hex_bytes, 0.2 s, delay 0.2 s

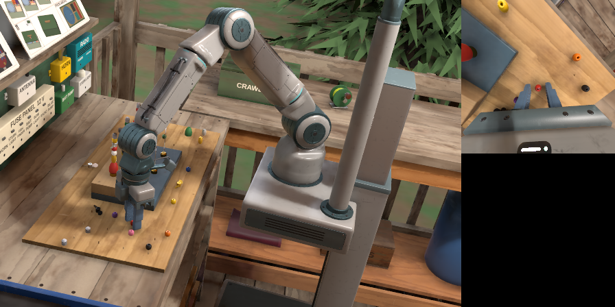R -128 838 1122, 1 100 0, 59 -1 -81, 30. Base. Camera 865, 7 48 87, 99 -14 0

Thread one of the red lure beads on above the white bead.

800800800800800800FD8800800800
